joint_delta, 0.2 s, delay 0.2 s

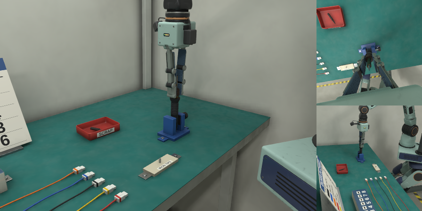R joints -47 16 -20 110 6 56 172, 406 217 142, 0 -1 -100, 55 -84 1, 23. Torso joints 278. Camera -281 518 361, 88 -32 -34, -34 -94 1

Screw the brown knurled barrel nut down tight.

R496500498501500499505515
